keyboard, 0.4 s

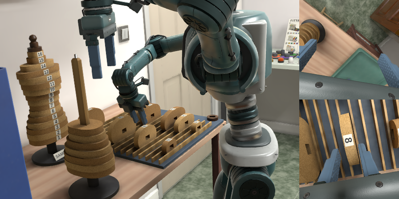R -77 521 1357, 21 93 30, 81 0 -58, 33. L -119 186 846, 0 100 0, -16 0 -99, 110. Base. Camera 654, -2 31 95, 100 8 0

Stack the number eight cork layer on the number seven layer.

R> d5 f30 w4 k1
